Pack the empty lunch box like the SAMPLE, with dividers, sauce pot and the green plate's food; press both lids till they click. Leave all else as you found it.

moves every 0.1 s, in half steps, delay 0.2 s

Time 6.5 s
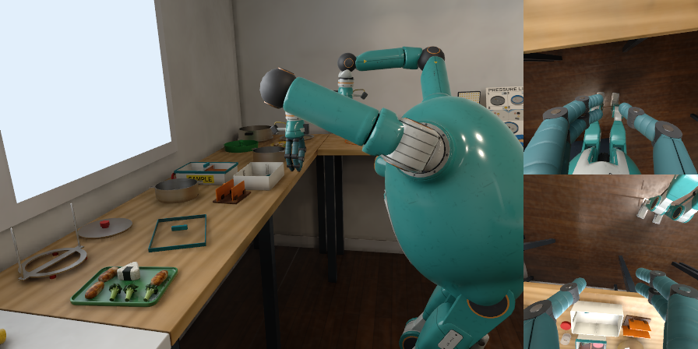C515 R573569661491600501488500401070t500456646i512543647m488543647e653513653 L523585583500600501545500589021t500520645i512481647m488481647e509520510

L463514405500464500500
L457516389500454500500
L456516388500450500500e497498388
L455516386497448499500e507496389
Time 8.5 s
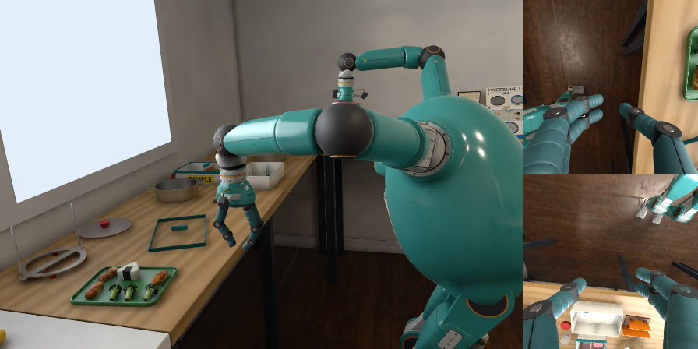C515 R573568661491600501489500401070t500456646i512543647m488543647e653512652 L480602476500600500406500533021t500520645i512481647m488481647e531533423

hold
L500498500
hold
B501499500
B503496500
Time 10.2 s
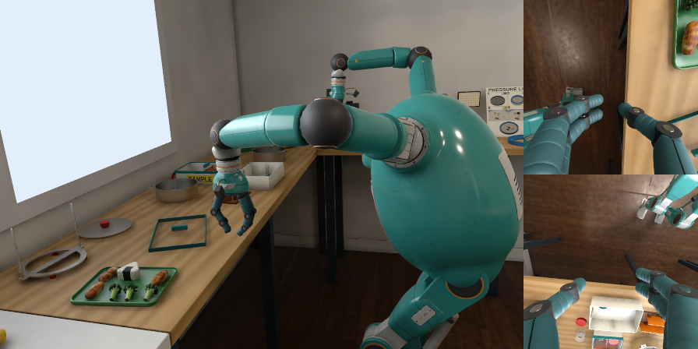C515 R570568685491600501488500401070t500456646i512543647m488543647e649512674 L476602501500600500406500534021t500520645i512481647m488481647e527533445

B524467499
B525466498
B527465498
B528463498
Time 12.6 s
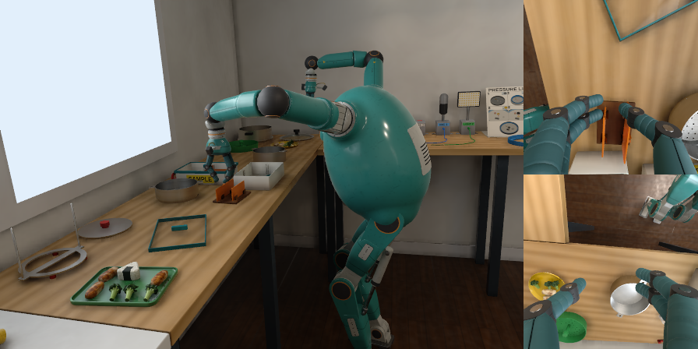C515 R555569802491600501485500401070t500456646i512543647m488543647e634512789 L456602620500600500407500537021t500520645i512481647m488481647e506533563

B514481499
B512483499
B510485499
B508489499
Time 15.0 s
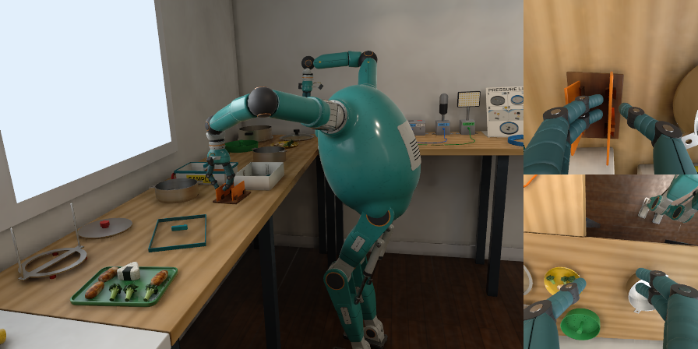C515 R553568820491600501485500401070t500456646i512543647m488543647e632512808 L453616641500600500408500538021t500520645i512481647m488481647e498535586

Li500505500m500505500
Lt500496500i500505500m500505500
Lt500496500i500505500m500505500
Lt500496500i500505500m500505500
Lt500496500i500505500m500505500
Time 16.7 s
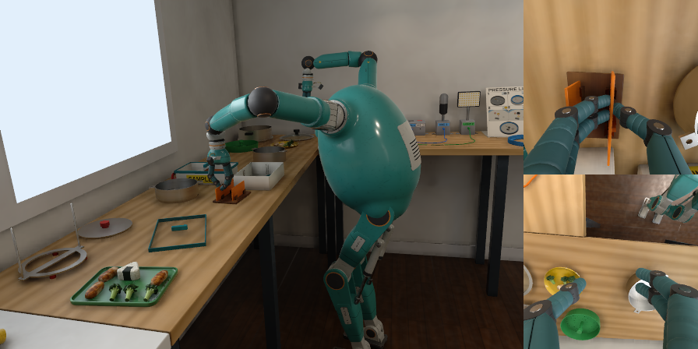C515 R553568820491600501485500401070t500456646i512543647m488543647e632512808 L453615641500600500408500538000t500509645i512493646m488493646e498535586

L502432506500506500500
L508420516500514500500
L523430543500532500500
L538452571499552498500
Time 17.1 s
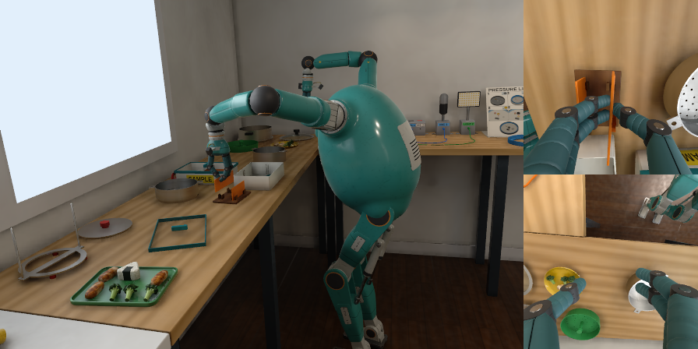C515 R553568819491600501485500401070t500456646i512543647m488543647e632512808 L453604642500600500409500541000t500509645i512493646m488493646e500533585

L546474587499566498500
L547488591502570499500e463486545
L547496591502574499500e461482554
L550498592502578499500e458486560
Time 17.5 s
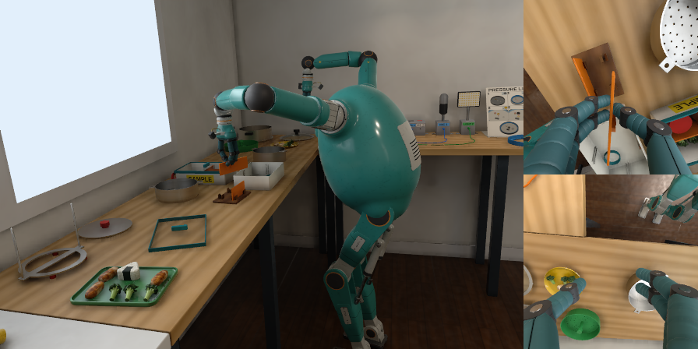C515 R553569820491600501485500401070t500456646i512543647m488543647e632512808 L462595657500600500433500574000t500509645i512493646m488493646e496531589

L550502592500578500500e457490566
L550506592500574500500e458488572
L547512588502568499500e461492580
L545514585502562499500
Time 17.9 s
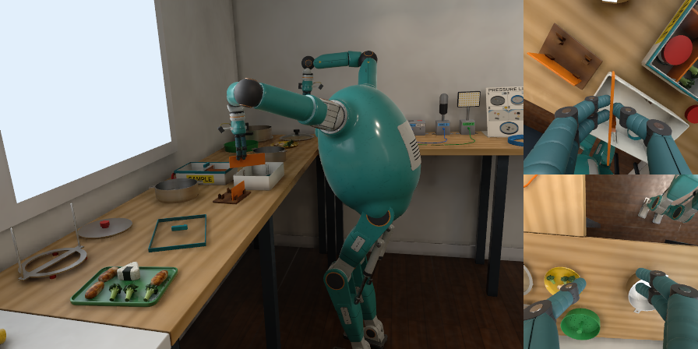C515 R553569819491600501485500401070t500456646i512543647m488543647e632512808 L472595677499600499485501599000t500509645i512493646m488493646e487528602

L534518564502544499500
L522518541502526499500
L510512520502512499500
hold
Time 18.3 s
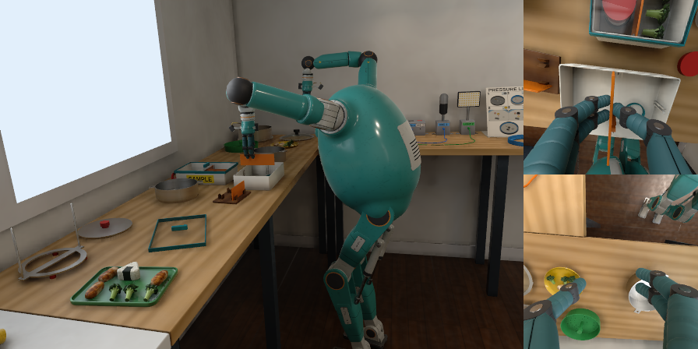C515 R553569820491600501485500401070t500456646i512543647m488543647e632512808 L481599693500600500525500597000t500509645i512493646m488493646e479527619

hold
hold
L500500500498500497500
L499502503495502492500
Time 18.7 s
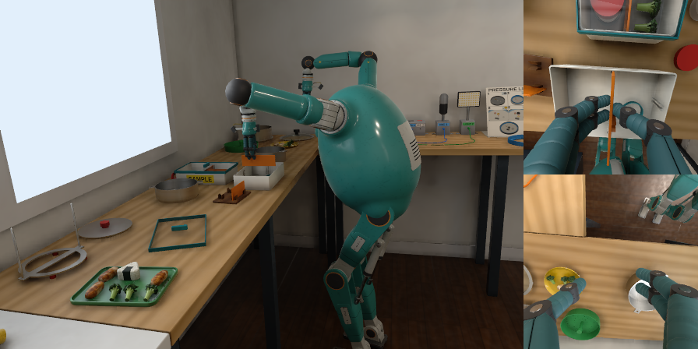C515 R553568819491600501485500401070t500456646i512543647m488543647e632512808 L482600695500600500528500596000t500509645i512493646m488493646e478528621

L499504503495502489500
L498504501494500490500
L498506501496500493500
L501510502
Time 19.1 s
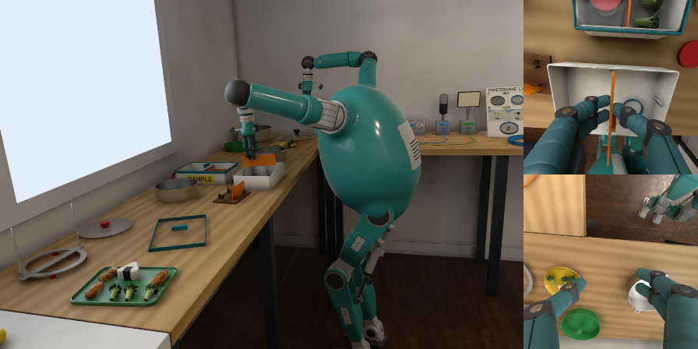C515 R553569820491600501485500401070t500456646i512543647m488543647e632512808 L482600695506600497529501596000t500509645i512493646m488493646e477529623

L500510500
L497510499
L496510500
L497510502499500503500
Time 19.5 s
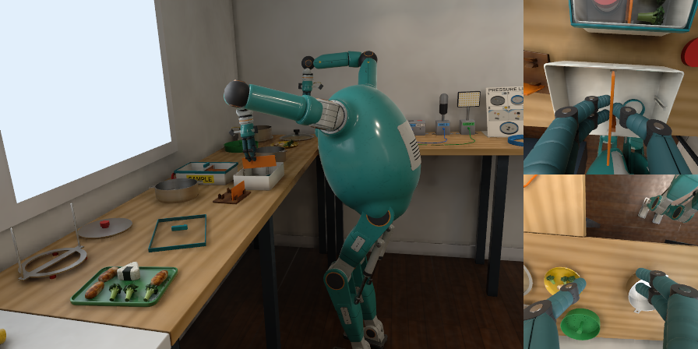C515 R553568820491600501485500401070t500456646i512543647m488543647e632512808 L482602695508600496529502596000t500509645i512493646m488493646e476530624

L498510501500500504500
L502510499502500506500
L502510499503500508500
L502510499503500508500
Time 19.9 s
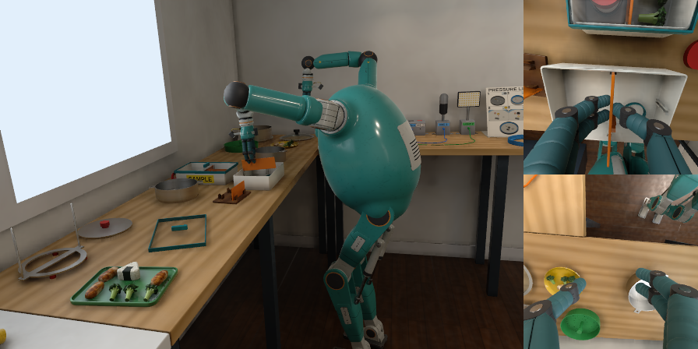C515 R553568820491600501485500401070t500456646i512543647m488543647e632512808 L482604696506600496529502596000t500509645i512493646m488493646e476531625

L502506499502500506500
L502502499502500503500
hold
hold
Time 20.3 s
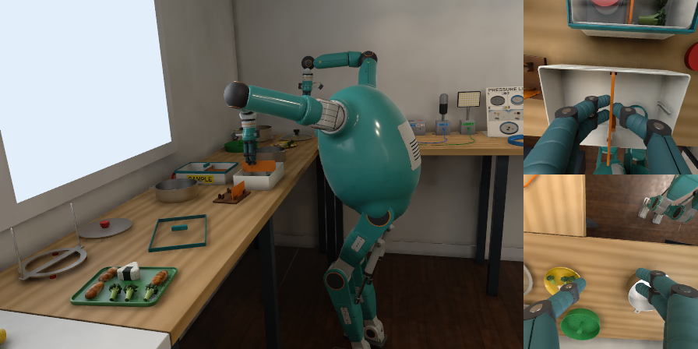C515 R553568820491600501485500401070t500456646i512543647m488543647e632512808 L482606695501600497529502596000t500509645i512493646m488493646e476531624

hold
L501520502498500501500
L503536501499500503500e495508510
L502538499e497506509
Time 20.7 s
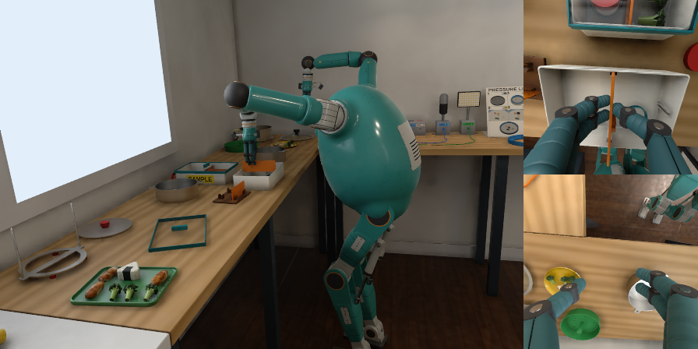C515 R553568820491600501485500401070t500456646i512543647m488543647e632512808 L482606695501600498529502596000t500509645i512493646m488493646e476531624

L500532500e495512508
L501528502
L501524502t500489495i500509496m500508497
Lt500496499i500503499m500503499
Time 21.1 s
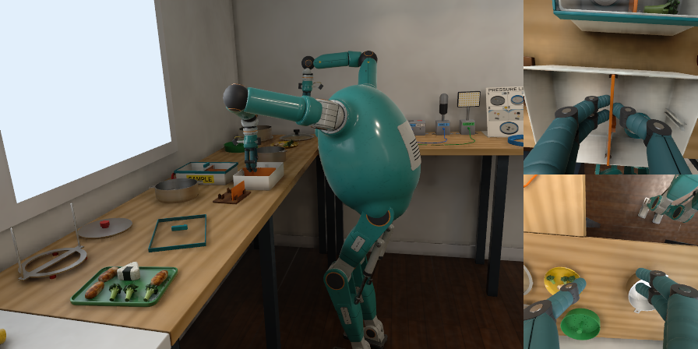C515 R553568820491600501485500401070t500456646i512543647m488543647e632512808 L482615696500600498529502596000t500509645i512493646m488493646e475533626

Lt500501500i500499500m500499500
Lt500502500i500498500m500498500
L501502497t500503500i500497500m500497500
Lt500504500i500496500m500496500
L500500500t500505500i500494500m500495500
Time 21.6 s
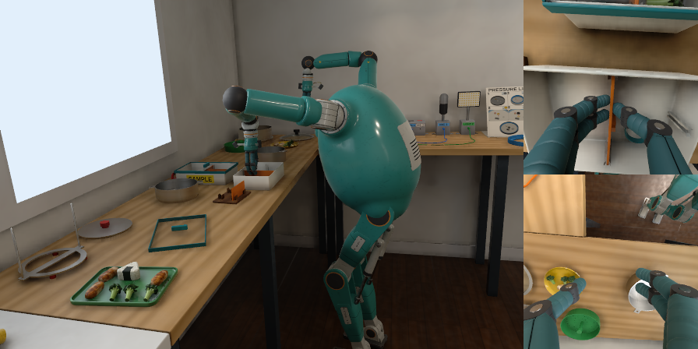C515 R553568820491600501485500401070t500456646i512543647m488543647e632512808 L482617696500600498529502596002t500511645i512492647m488491647e474535626

Lt500503500
Lm500497500
hold
hold
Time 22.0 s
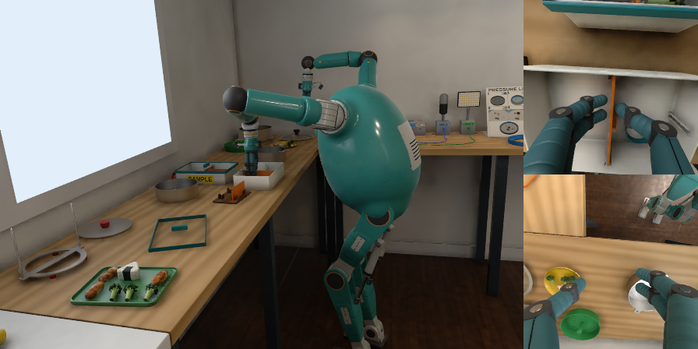C515 R553568820491600501485500401070t500456646i512543647m488543647e632512808 L482617696500600498529502596012t500515645i512486647m488487646e474535626

hold
L500482500
L499464498t500505500i500496500m500496500
L496448483501488502500
L492442465501474502500m500496500
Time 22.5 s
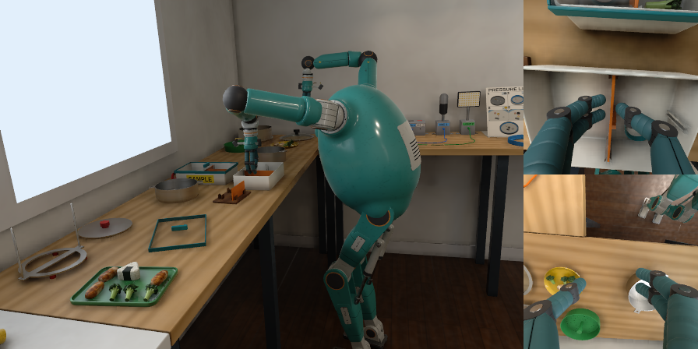C515 R553568820491600501485500401070t500456646i512543647m488543647e632512808 L482614696500600498529502596013t500516645i512485647m488485647e475534626

L485454443500458500500
L480474425500444500500
L478488414501436502500e543496415
L479494411501430502500e549498416
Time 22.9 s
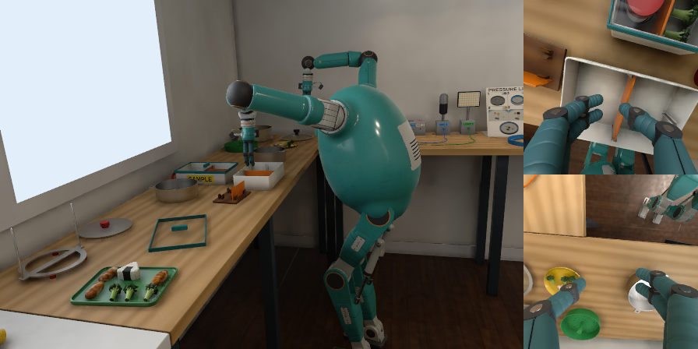C515 R553568820491600501485500401070t500456646i512543647m488543647e632512808 L480604686499600498505502600022t500520645i512481647m488481647e479530616

L478498414500428500500e549506421
L476498415500428500500e552506429
L478502414500430500500
L478502414501432502500
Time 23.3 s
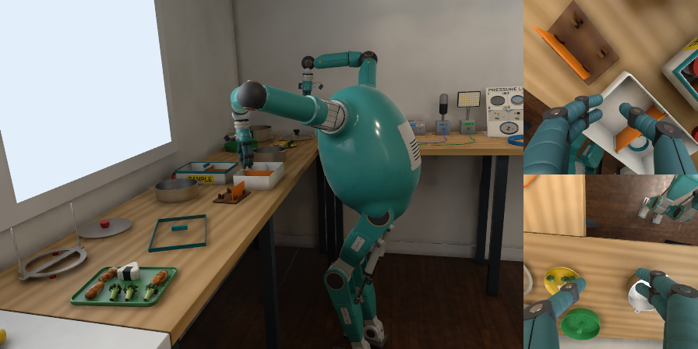C515 R553568820491600501485500401070t500456646i512543647m488543647e632512808 L475603667499600499453500588022t500520645i512481647m488481647e489530597

L477504413500434500500
L479506419500442500500
L483508437500458500500
L487506458498474501500
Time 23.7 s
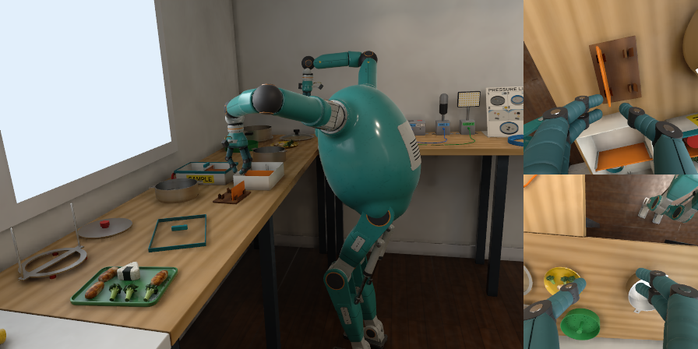C515 R553568819491600501485500401070t500456646i512543647m488543647e632512808 L470603648500600500416500554022t500520645i512481647m488481647e502533583

L493504478498488501500
hold
L500500500500500500500
hold
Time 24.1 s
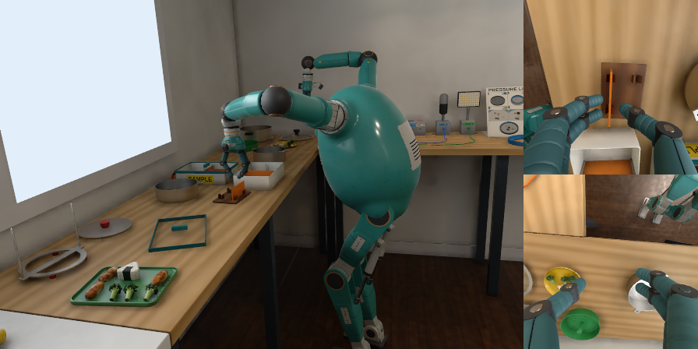C515 R553568820491600501485500401070t500456646i512543647m488543647e632512808 L467604640499600500408499538022t500520645i512481647m488481647e508534578

L501502502
L501514502
L501528502499500498500
L502540499
L500544500
L500536500
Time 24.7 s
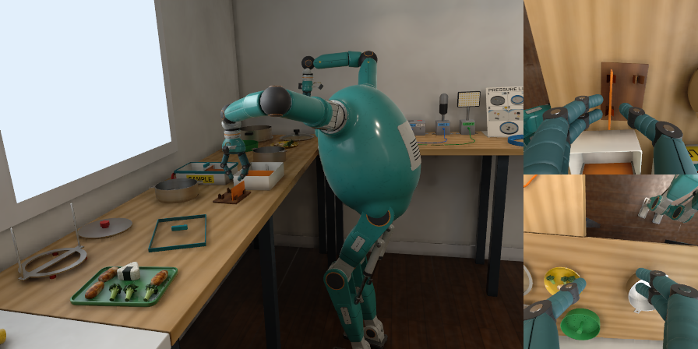C515 R553568820491600501485500401070t500456646i512543647m488543647e632512808 L468607640500600500408500538022t500520645i512481647m488481647e507534579

L500524500
L501512502
hold
hold
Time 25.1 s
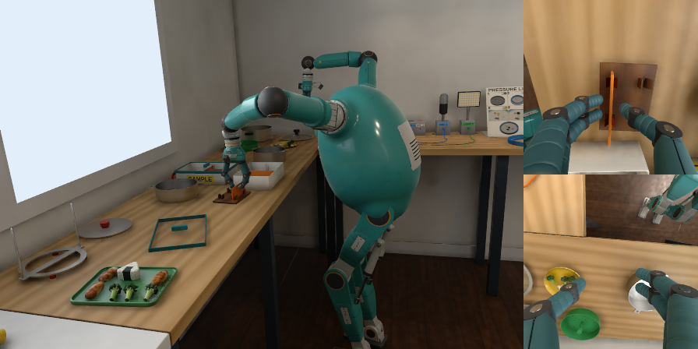C515 R553568820491600501485500401070t500456646i512543647m488543647e632512808 L468615640500600500408500538022t500520645i512481647m488481647e506534580

Lt500496500i500504500m500504500
Li500505500m500505500
Lt500496500i500505500m500505500
Lt500496500i500505500m500505500
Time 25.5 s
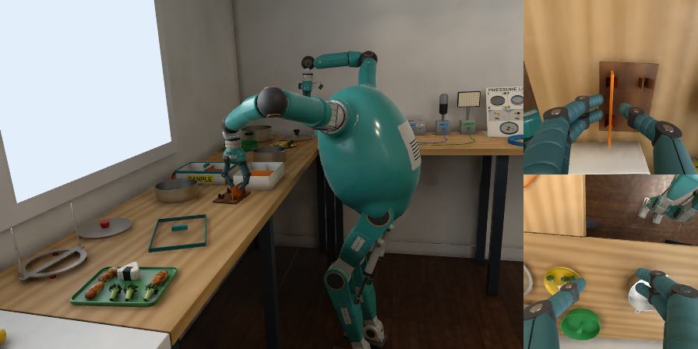C515 R553568820491600501485500401070t500456646i512543647m488543647e632512808 L468616640500600500408500538019t500519645i512483647m488482647e505534580

Lt500496500i500505500m500505500
Lt500496500i500505500m500505500
Lt500496500i500505500m500505500
Lt500496500i500505500m500505500
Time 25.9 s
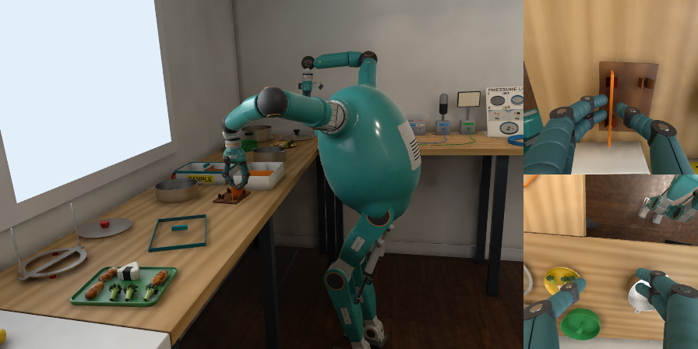C515 R553568820491600501485500401070t500456646i512543647m488543647e632512808 L468615640500600500408500538009t500514645i512488647m488488647e505534580

Lt500496500i500505500m500505500
Lt500501500i500501500m500501500
Lt500494497i500505497m500504497
Lt500488494i500509495m500509495
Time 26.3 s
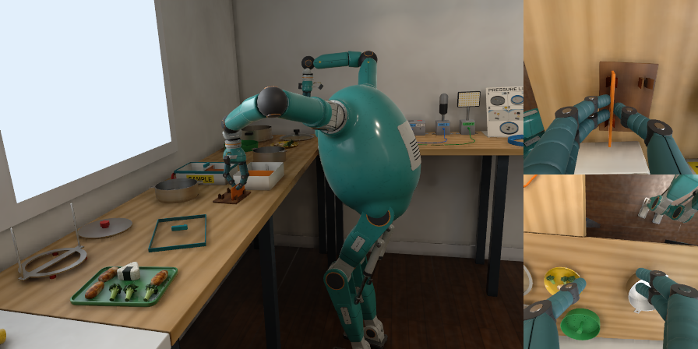C515 R553568820491600501485500401070t500456646i512543647m488543647e632512808 L468615640500600500408500538001t500511646i512492647m488492647e505534580

Lt500484492i500512494m500511494
Li500511495
hold
hold
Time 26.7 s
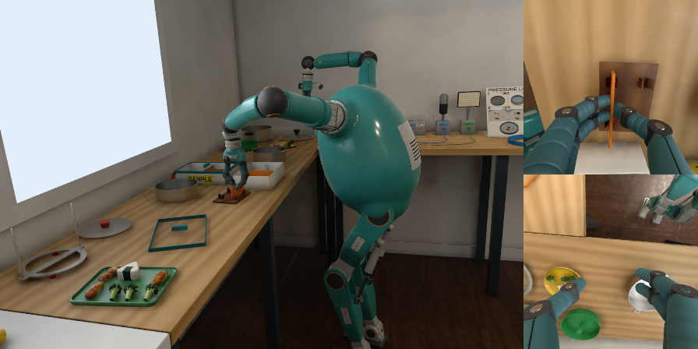C515 R553568820491600501485500401070t500456646i512543647m488543647e632512808 L468615640500600500408500538000t500510644i512493646m488494646e505534580

L500482500m500510496
L500460500
L500434504
L504420514
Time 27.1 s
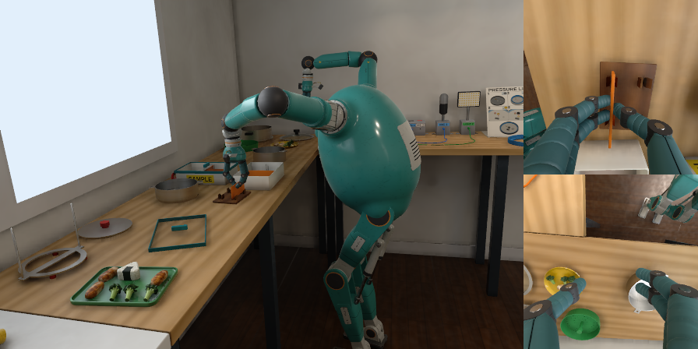C515 R553568820491600501485500401070t500456646i512543647m488543647e632512808 L468613640500600500408500538000t500509644i512493646m488494646e506534580

L517430549500498500500
L531450585499496498500
L537472605499496498500
L539488613500496500500e432476572
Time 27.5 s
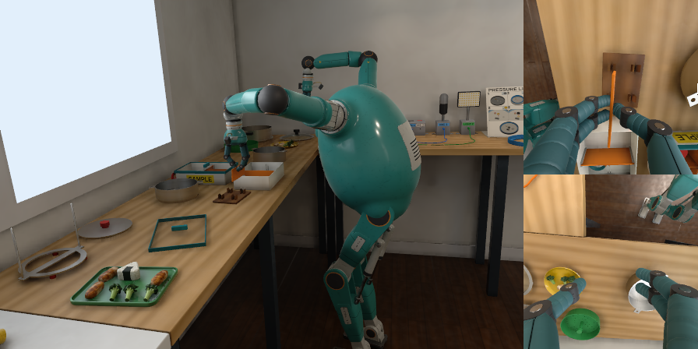C515 R553568819491600501485500401070t500456646i512543647m488543647e632512808 L470598648500600500407500537000t500509644i512493646m488493646e506533580

L543496615502494499500e434470585
L544498617502494499500e435472599
L543502615500496500500e441476607
L543504615500496500500
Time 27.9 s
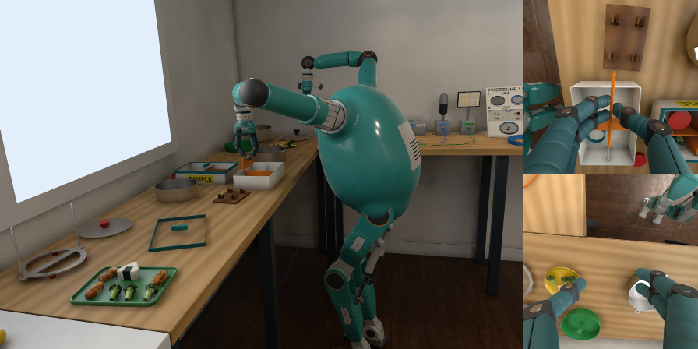C515 R553568819491600501485500401070t500456646i512543647m488543647e632512808 L480595672500600500406500534000t500509644i512493646m488493646e491528596

L541510612502494499500
L537516602
L529518574503498501500
L518516546
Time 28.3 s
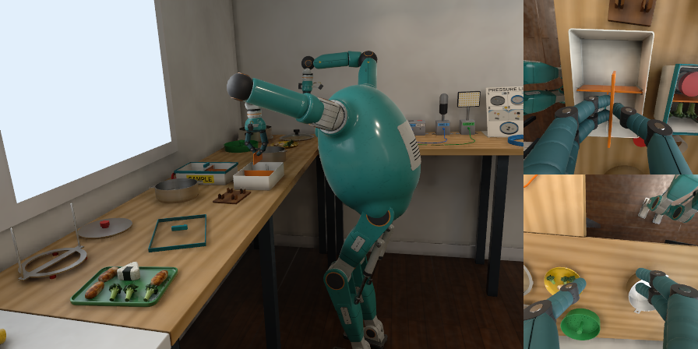C515 R553568820491600501485500401070t500456646i512543647m488543647e632512808 L489596697500600499405501530000t500509644i512493646m488493646e479524621

L509510521
hold
hold
hold
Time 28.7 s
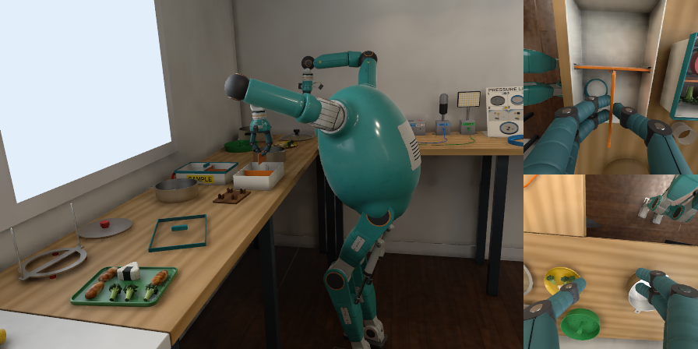C515 R553568820491600501485500401070t500456646i512543647m488543647e632512808 L493599706500600500405500530000t500509644i512493646m488493646e476525634

hold
L498502501496498498500
L498506501492498495500
L499508503490498492500
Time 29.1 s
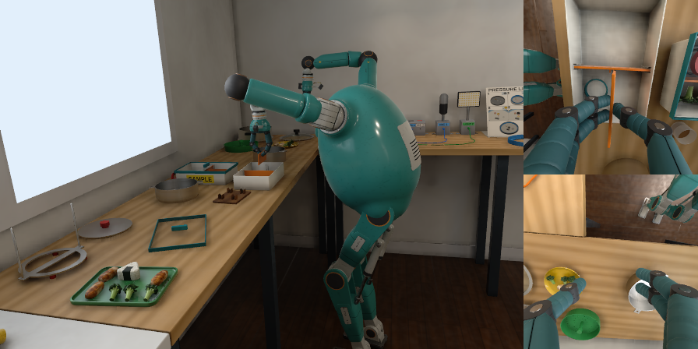C515 R553568820491600501485500401070t500456646i512543647m488543647e632512808 L493599706500600500405500530000t500509644i512493646m488493646e476525634

L499508503490498492500
L501510502492498495500
L500510500e500498507
L500510500
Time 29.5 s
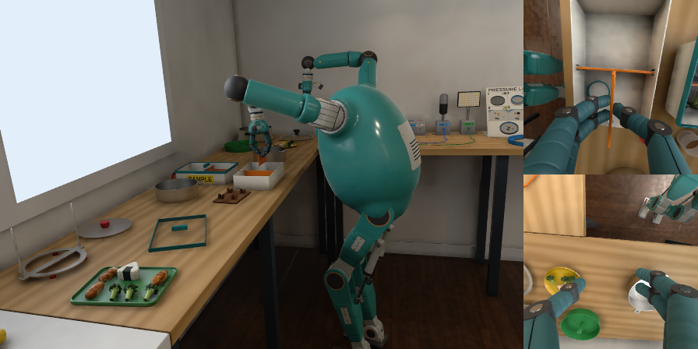C515 R553568820491600501485500401070t500456646i512543647m488543647e632512808 L492601706506600493404507528000t500509644i512493646m488493646e476526638

L499508503
L500510504502500499500
L502510506
L502510503502500499500
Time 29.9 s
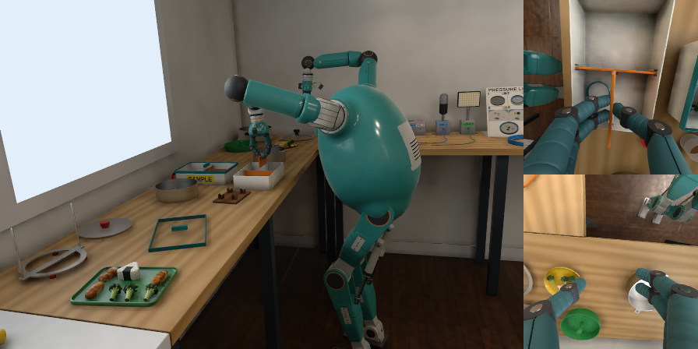C515 R553568819491600501485500401070t500456646i512543647m488543647e632512808 L493603706506600492404508527000t500509644i512493646m488493646e475526640

L500510500504500500500
L500510500
L500510500504500500500
L500506500503500498500
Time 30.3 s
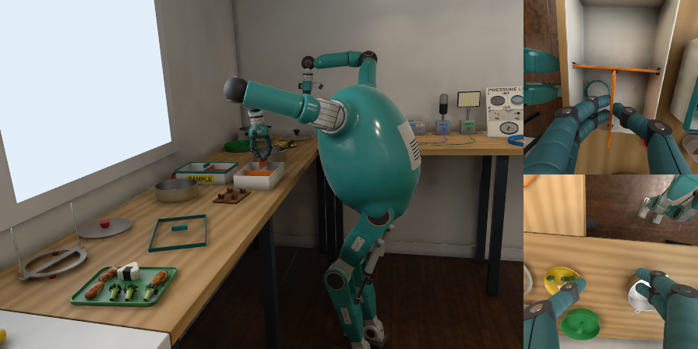C515 R553568819491600501485500401070t500456646i512543647m488543647e632512808 L493605707507600495404508528000t500509644i512493646m488493646e475527639

L499502498
hold
hold
Lt500487494i500512495m500511495
